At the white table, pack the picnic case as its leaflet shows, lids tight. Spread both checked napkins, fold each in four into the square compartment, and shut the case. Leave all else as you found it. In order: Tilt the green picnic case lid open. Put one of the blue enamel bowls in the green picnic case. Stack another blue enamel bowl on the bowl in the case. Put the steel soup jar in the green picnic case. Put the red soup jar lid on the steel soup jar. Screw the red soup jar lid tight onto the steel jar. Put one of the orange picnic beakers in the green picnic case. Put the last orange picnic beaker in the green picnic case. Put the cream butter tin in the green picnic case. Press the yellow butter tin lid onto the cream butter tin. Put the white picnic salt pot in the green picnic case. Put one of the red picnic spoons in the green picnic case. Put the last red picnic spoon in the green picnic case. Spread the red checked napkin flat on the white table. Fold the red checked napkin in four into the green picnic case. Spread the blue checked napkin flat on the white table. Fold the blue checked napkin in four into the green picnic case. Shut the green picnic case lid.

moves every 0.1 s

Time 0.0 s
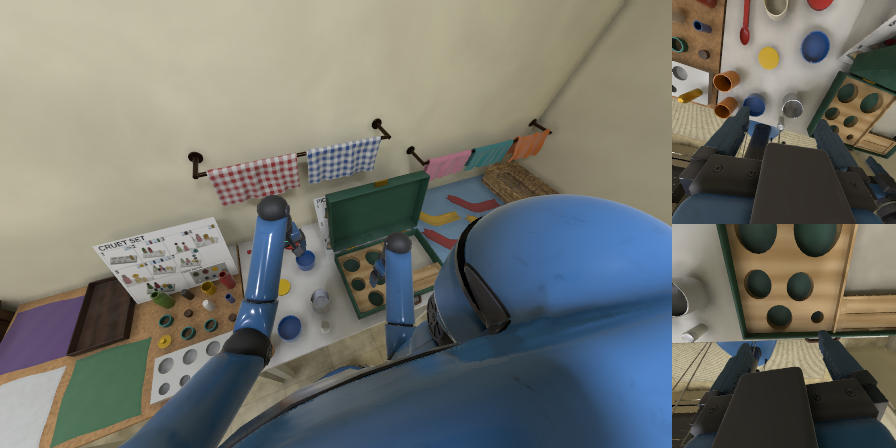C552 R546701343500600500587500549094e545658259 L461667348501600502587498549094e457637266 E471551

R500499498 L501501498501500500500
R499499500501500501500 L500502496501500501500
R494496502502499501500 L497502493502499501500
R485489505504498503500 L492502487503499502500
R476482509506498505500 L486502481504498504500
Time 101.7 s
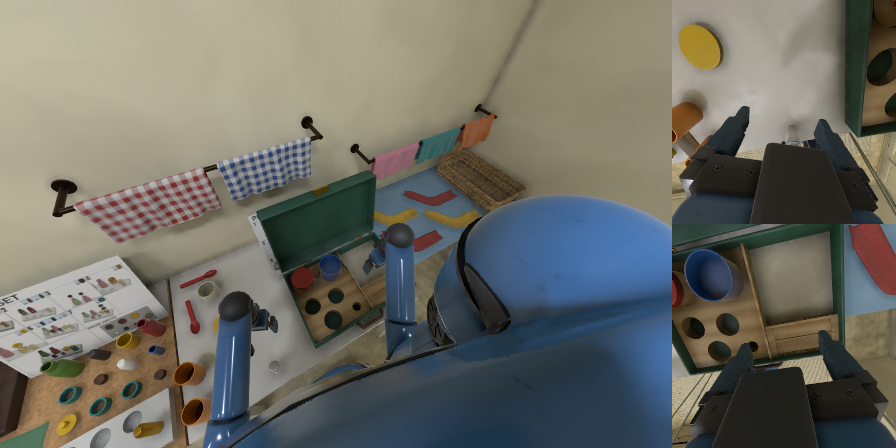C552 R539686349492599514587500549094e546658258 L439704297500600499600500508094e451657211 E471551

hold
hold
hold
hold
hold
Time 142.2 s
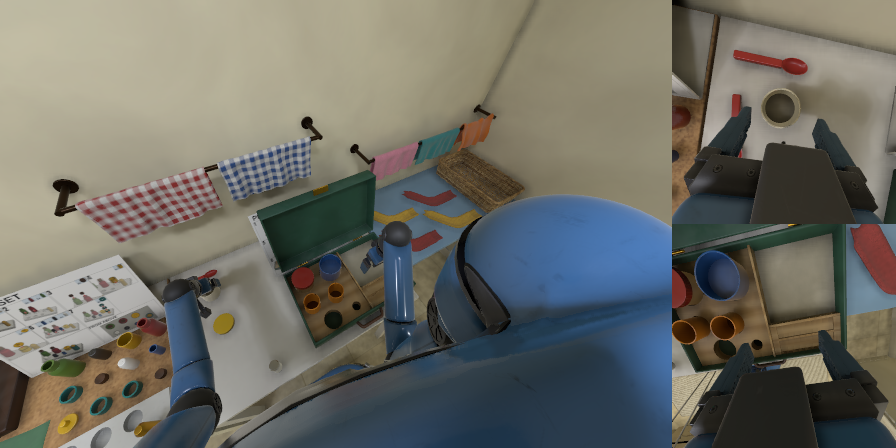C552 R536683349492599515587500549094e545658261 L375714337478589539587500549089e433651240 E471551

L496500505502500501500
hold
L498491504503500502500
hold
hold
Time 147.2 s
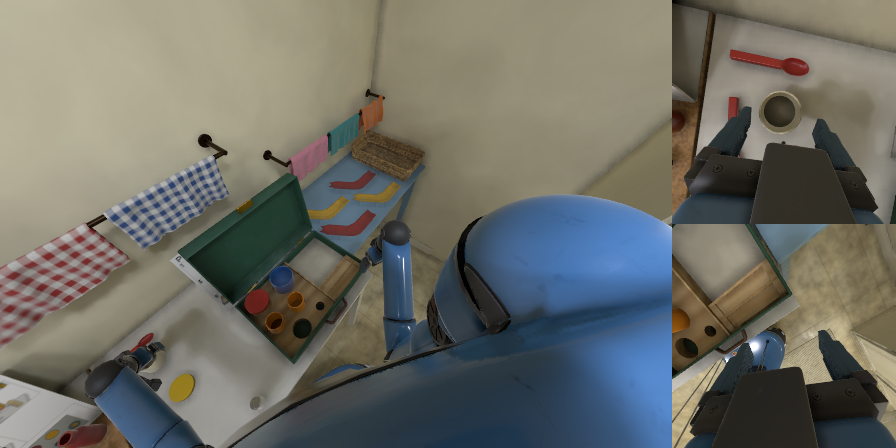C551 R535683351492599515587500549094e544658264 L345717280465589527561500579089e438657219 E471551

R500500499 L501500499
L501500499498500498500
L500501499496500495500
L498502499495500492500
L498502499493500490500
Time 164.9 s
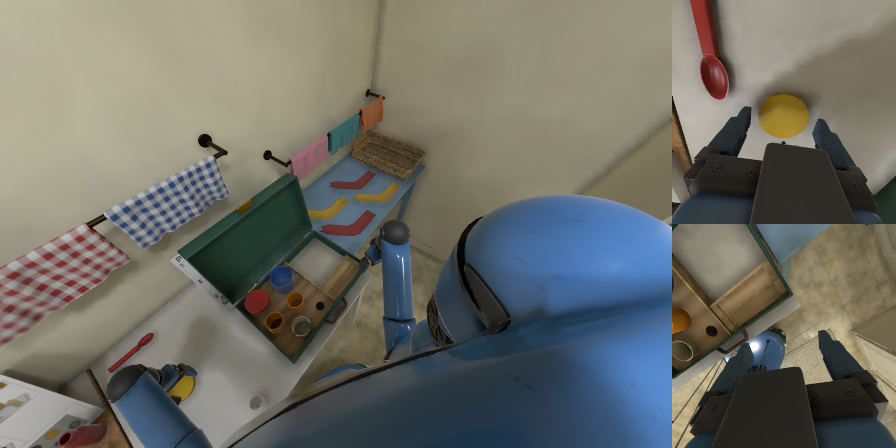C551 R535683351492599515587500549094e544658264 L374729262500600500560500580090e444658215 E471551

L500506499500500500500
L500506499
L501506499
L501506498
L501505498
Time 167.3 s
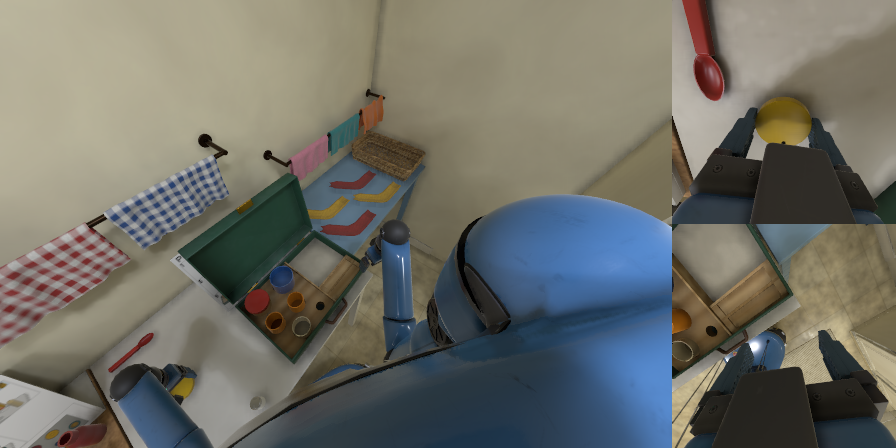C551 R535683351492599515587500549094e544658264 L375729262500600500560500580074e445658215 E471551

L522477501
L531478504
L538481506
L541485508
L543489510
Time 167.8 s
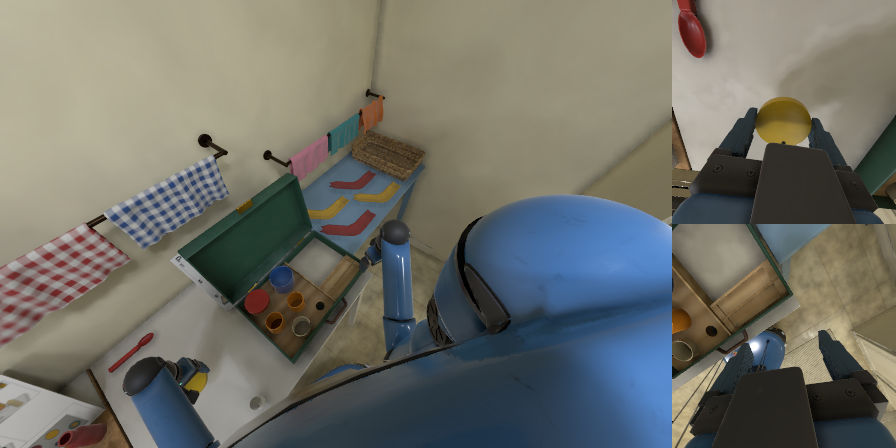C551 R535683351492599515587500549094e544658264 L390718265499600500561500579074e455658207 E471551

L543491511
L543492511
L544493512
L544493513
L544493514
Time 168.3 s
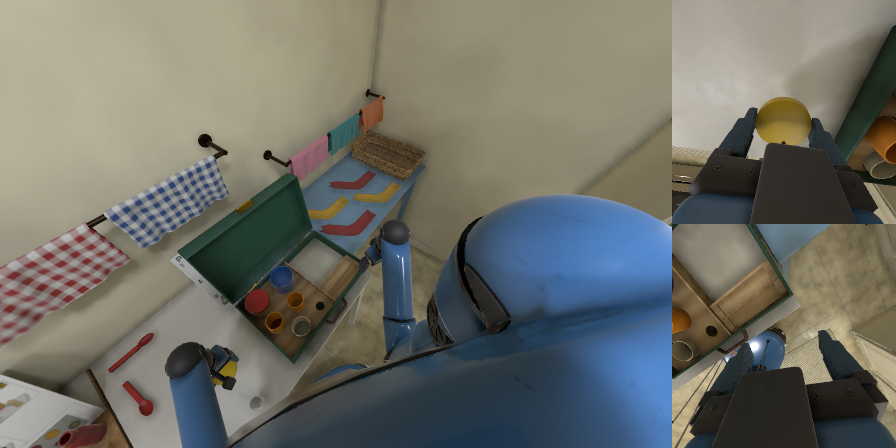C551 R535683351492599515587500549094e544658264 L416712273499600500561500579074e458656198 E471551

L543494514
L543495514
L544495515
L544495516
L543495517
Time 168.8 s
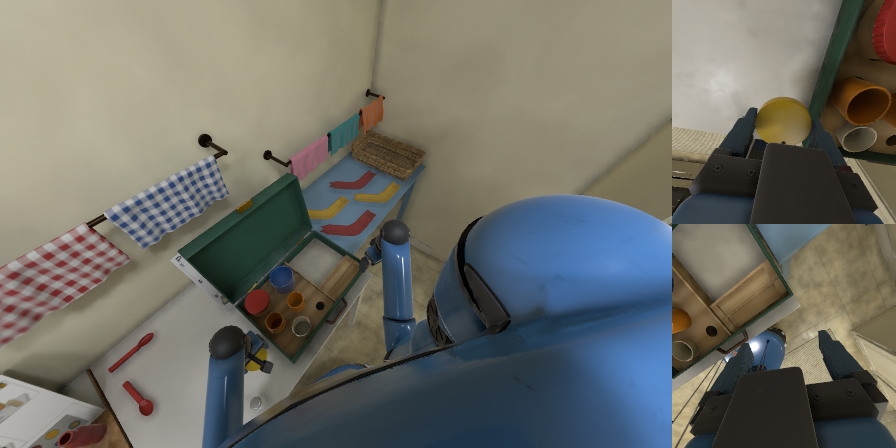C551 R535683351492599515587500549094e544658264 L439708281499600500561500579074e452657197 E471551

L542496520
L540499524
L538500527
L536501530
L534503531
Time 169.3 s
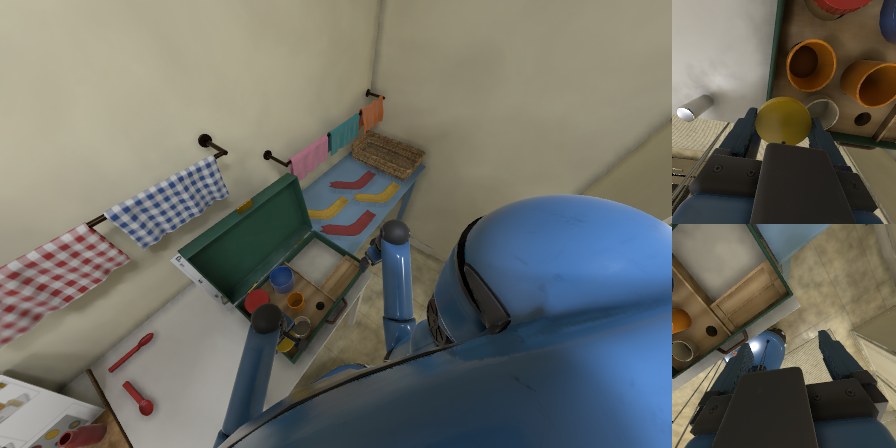C551 R535683351492599515587500549094e544658264 L458707293500600500561500579074e450658211 E471551

L530507528
L524511524
L515516515
L507520505
L502516500
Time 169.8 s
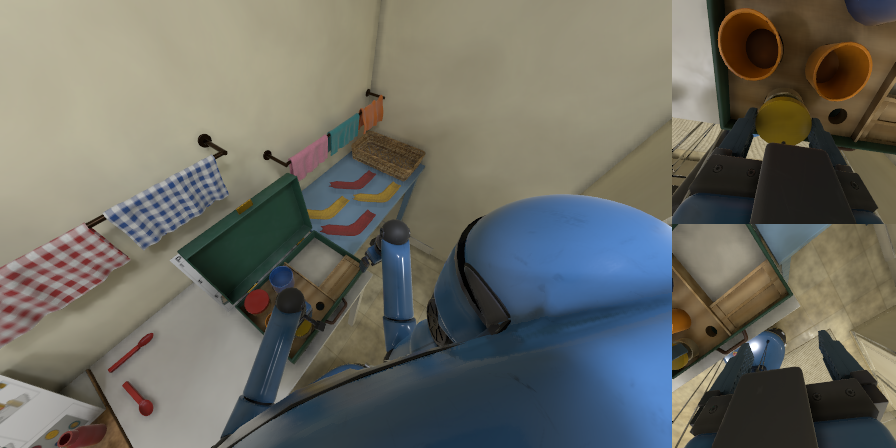C551 R535683351492599515587500549094e544658264 L469713306500600500561500579074e453657223 E471551

L501510499
hold
L501502498
hold
hold
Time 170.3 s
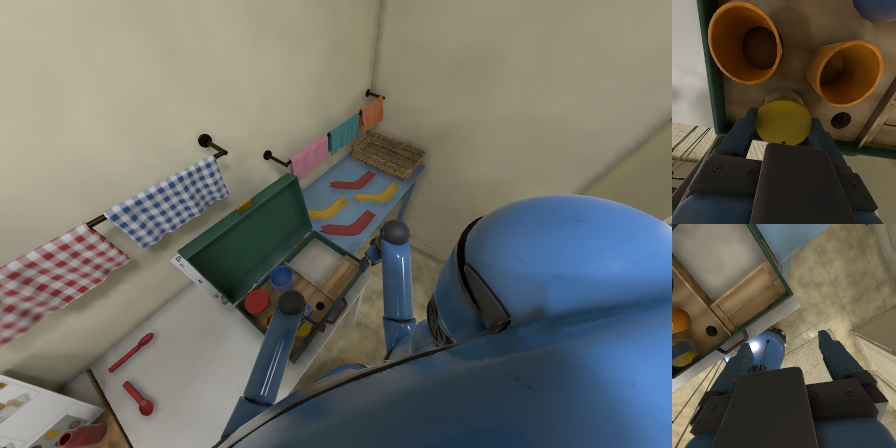C551 R535683351492599515587500549094e544658264 L470717306500600501561499579074e453657223 E471551

hold
hold
L501501498499499500500
L501502498
L501503498
L501504498
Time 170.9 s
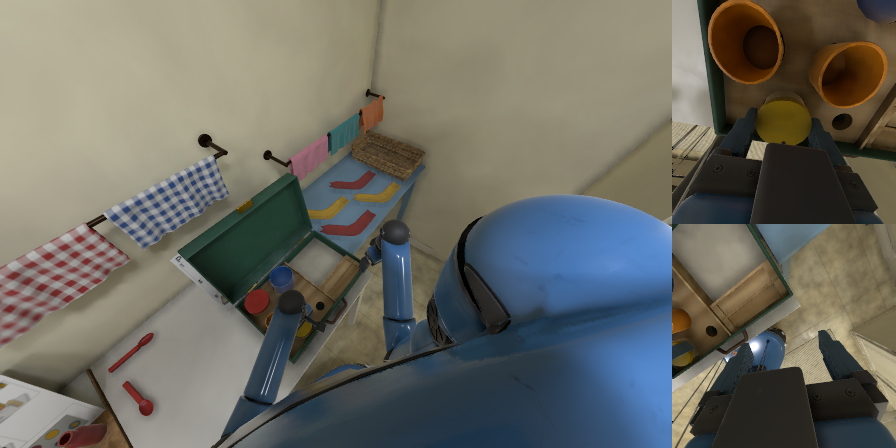C551 R535683351492599515587500549094e544658264 L470717306500600500560500580074e453657223 E471551

L501504499
L501503499
L501503499
L501504498
L501505498
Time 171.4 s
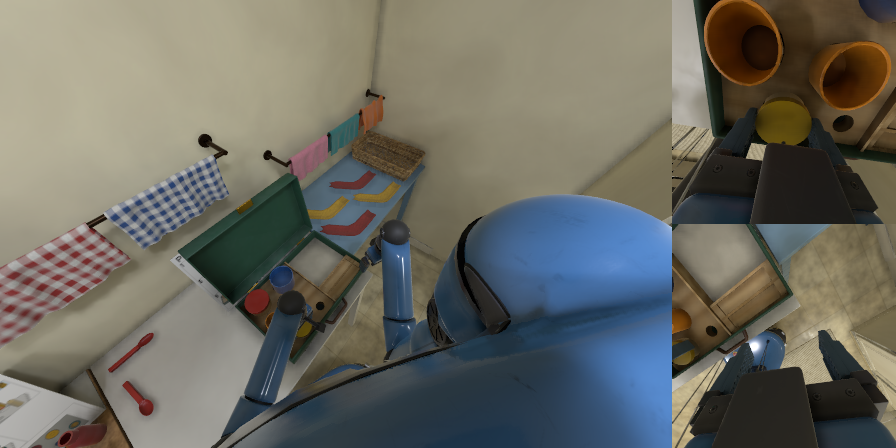C551 R535683351492599515587500549094e544658265 L470719306500600500560500580074e453657224 E471551

L501506498
L501506498
R500500499 L500499499
hold
hold
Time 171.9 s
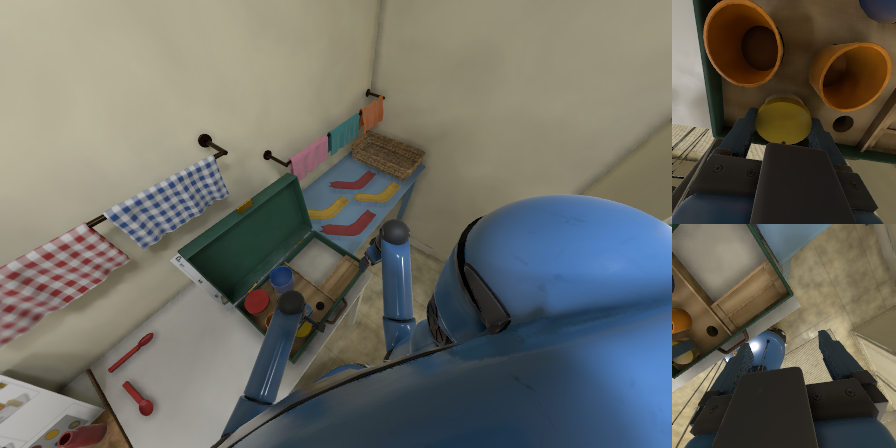C551 R534682351492599515587500549094e544658264 L470719306500600500560500580074e453657223 E471551

hold
hold
hold
L502498498
L502496498501501501500
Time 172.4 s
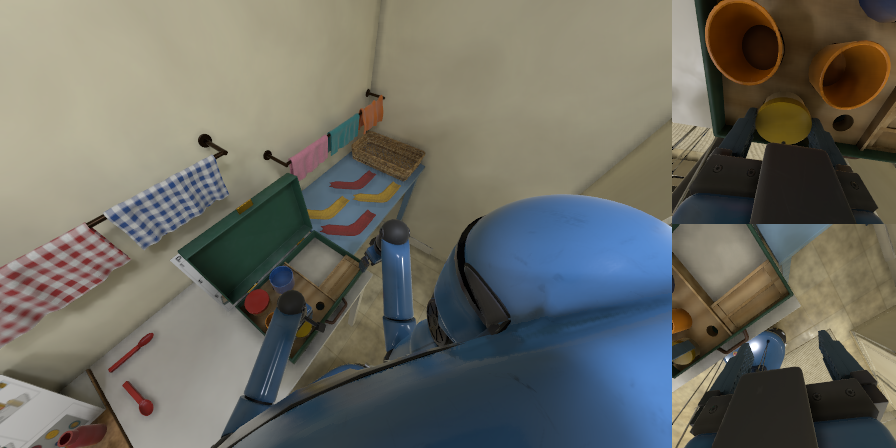C551 R534682351492599515587500549094e544658264 L470718306500600500560500580074e453657224 E471551

L501493499
L501491499
L501491499
L501491499
L501493499
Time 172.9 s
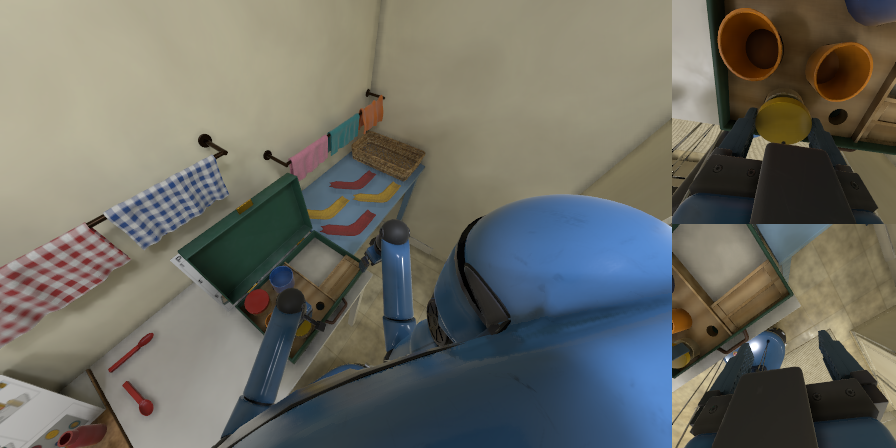C551 R534682351492599515587500549094e544658264 L470713306500600501561500579074e453657223 E471551

L501496499
L501498499
hold
hold
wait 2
L501501498499500499500
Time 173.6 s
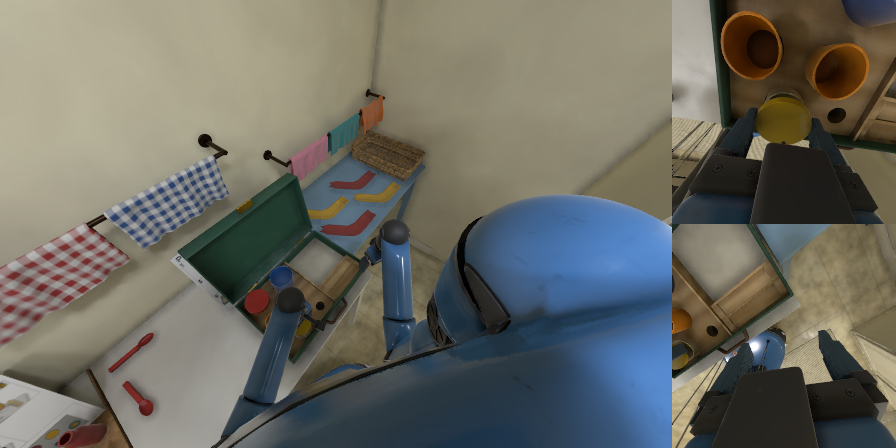C551 R534682351492599515587500549094e544658264 L470712306500600500561500579074e453657223 E471551

L501502499498500498500
L501502499498500497500
L501502499498500497500
L501503499498500497500
L501504498497500497500
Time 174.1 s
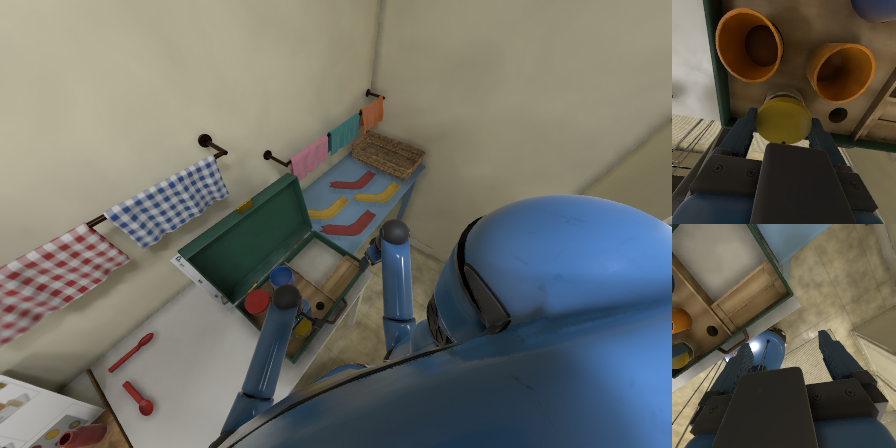C551 R534682351492599515587500549094e544658264 L469713306505600496561500580074e453657225 E471551

L502505498497500497500
L502505499
L501506498500500499500
L501507498
L501507498
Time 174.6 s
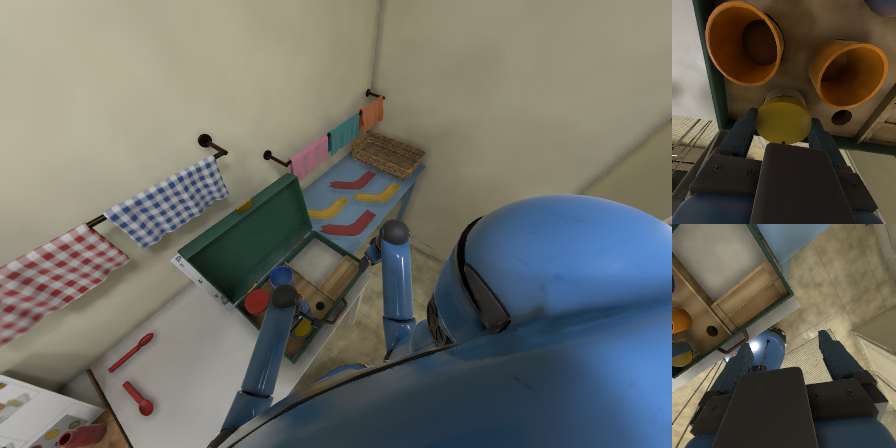C551 R534682351492599515587500549094e544658264 L470716306508599494561500580074e453657226 E471551

L501505499
L501504499
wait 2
L501501498
L501501498
hold
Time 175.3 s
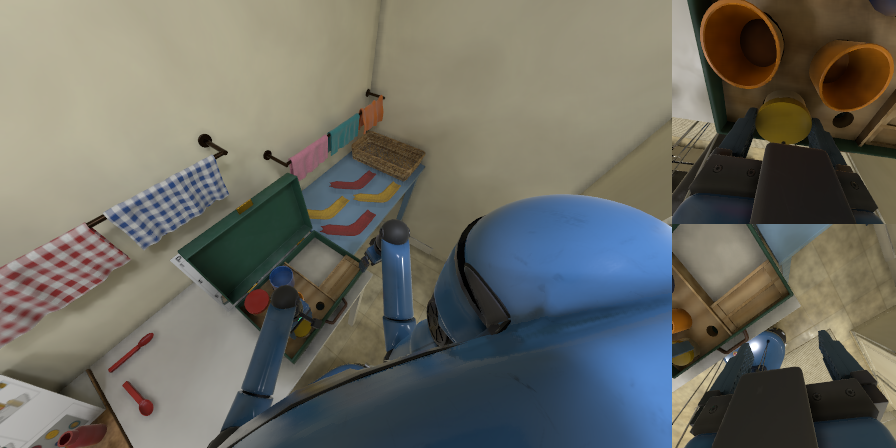C551 R534682351492599515587500549094e544658264 L470717306508599494561500580074e453657226 E471551

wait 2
L501501499
L501502499
L501503498
L501503498
hold
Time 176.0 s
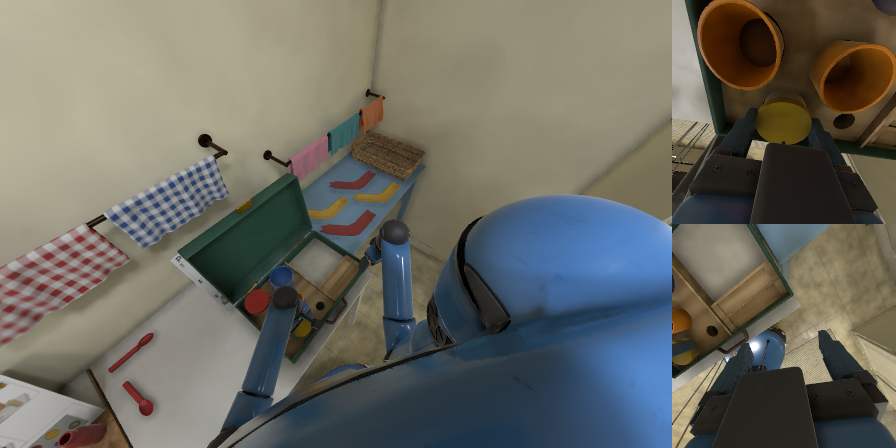C551 R534682351492599515587500549094e544658264 L470718306508599494561500580074e453657226 E471551

L501502499
L501503499
L501503499
L501504498
hold
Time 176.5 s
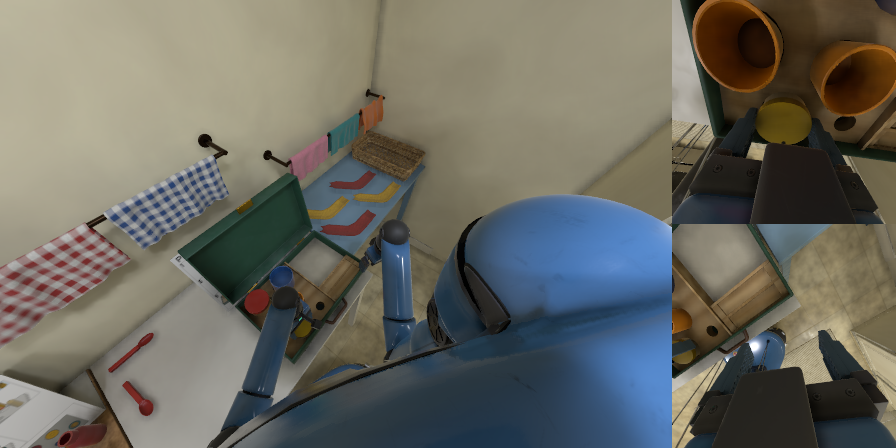C551 R534682351492599515587500549094e544658264 L470720306508599494561500580074e453657226 E471551

L501502498
L501503499
L501503499
L501502499
L501503498
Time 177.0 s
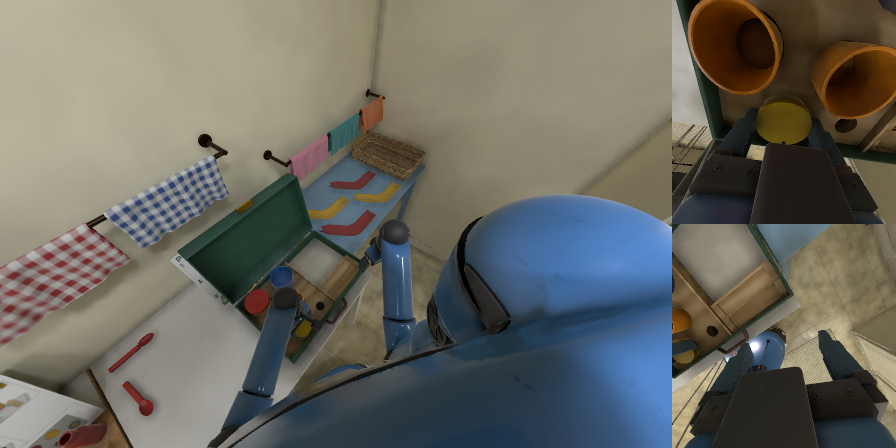C551 R534682351492599515587500549094e544658264 L470721306508599494561500580074e453657226 E471551

L501503498
L501503498
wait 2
L501505498
L501506498
L501508498
L501508498
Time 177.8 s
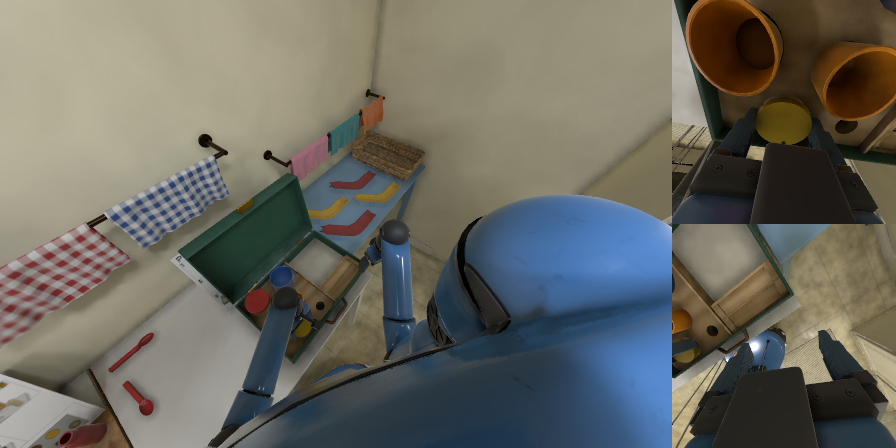C551 R534682351492599515587500549094e544658265 L470721306508599494561500579074e453657227 E471551

L501510498
L501511498
L501512498
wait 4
L501512498500500500500
hold
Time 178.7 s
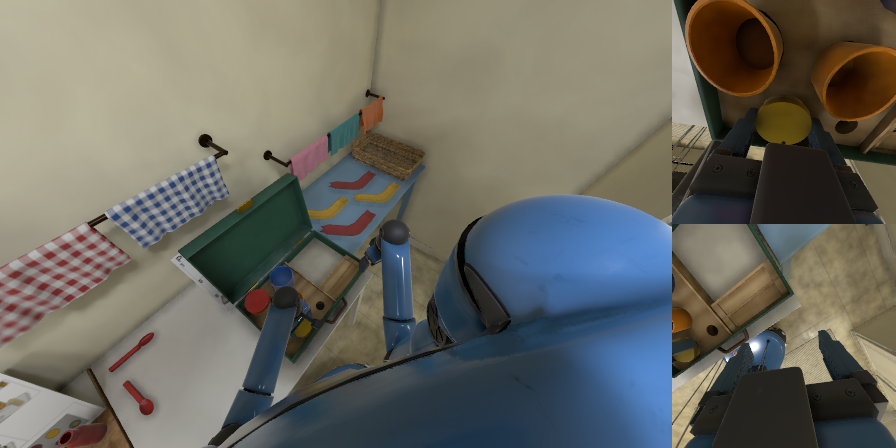C551 R534682351492599515587500549094e544658265 L469721307508599494561500580074e453656228 E471551

hold
L501509498
L501506498
L501503498
L501499498
L502496498
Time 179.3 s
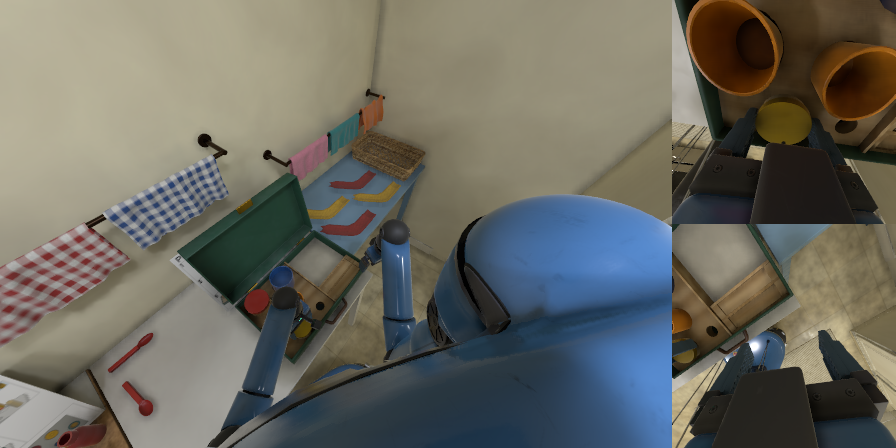C551 R534682351492599515587500549094e544658264 L470721306508599493561500580074e453657226 E471551

L502493498
L501493498
L501495498
L501498499
L501499499
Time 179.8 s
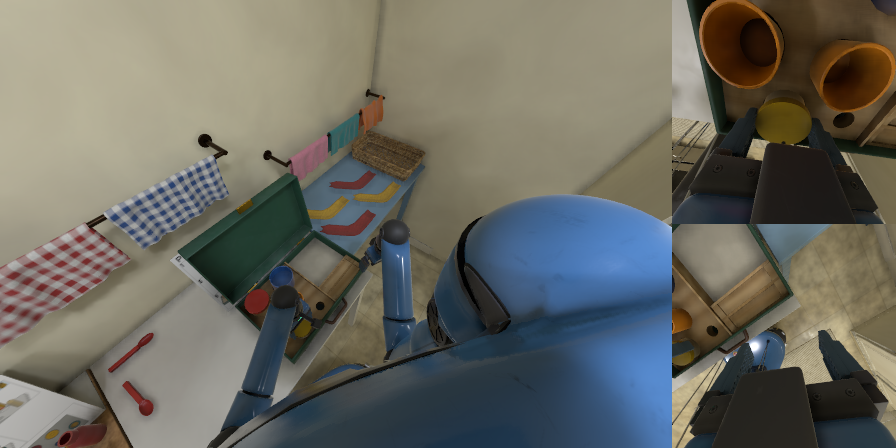C551 R534682351492599515587500549094e544658264 L470718306508599494561500580074e453657226 E471551

hold
hold
hold
L501503499
L501506499
L501506499
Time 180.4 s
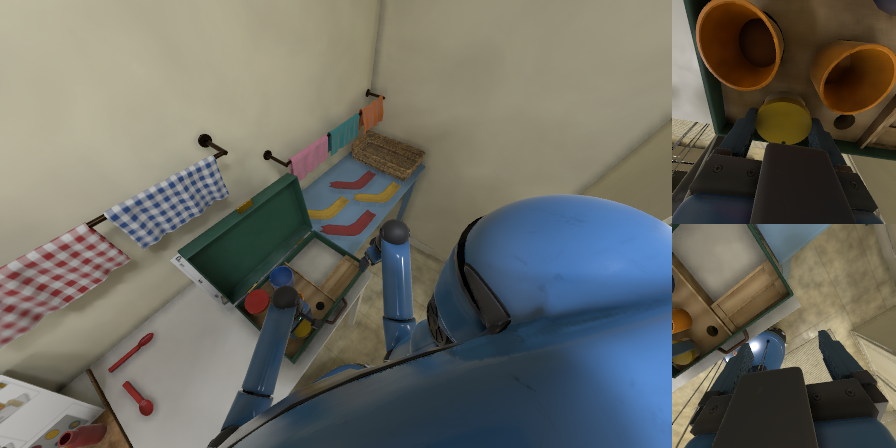C551 R534682351492599515587500549094e544658264 L470719306508599494561500580074e453657226 E471551

L501506499
L501506498
L501505498
L501505499
L501505499
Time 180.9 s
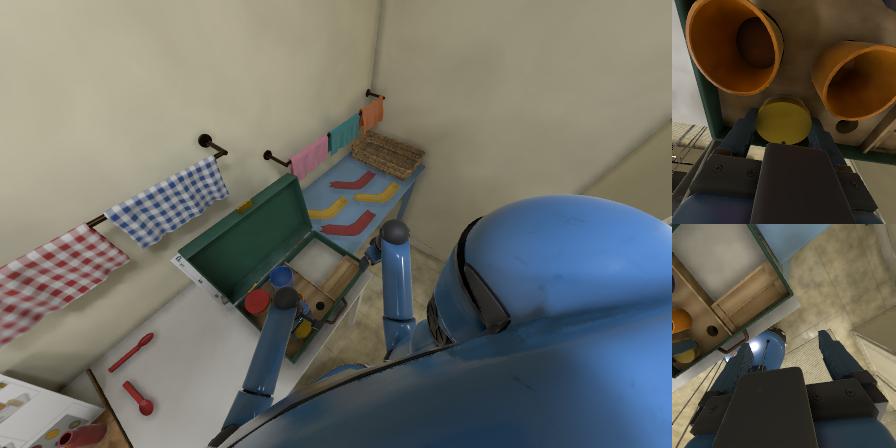C551 R534682351492599515587500549094e544658265 L470721306508599493561500580074e453657227 E471551

L501507499
L501508499
L501510499
L501511499
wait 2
L501509499
L501506499
